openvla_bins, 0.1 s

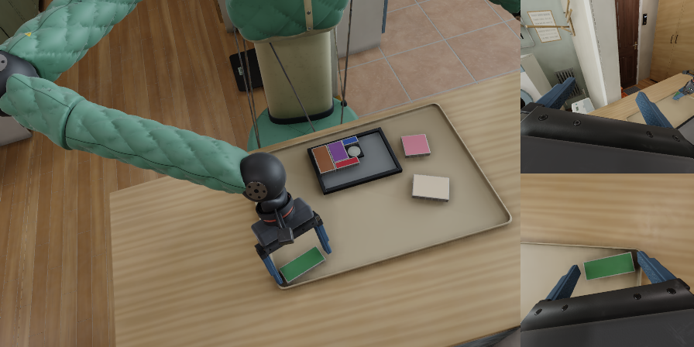R 82 174 836, 39 80 45, -86 49 -14, 103. L 535 -282 626, -18 88 -43, -84 10 54, 110. Camera 831, -17 -52 -84

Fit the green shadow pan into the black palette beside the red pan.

128 129 128 128 128 128 197 128 128 128 128 128 128 255
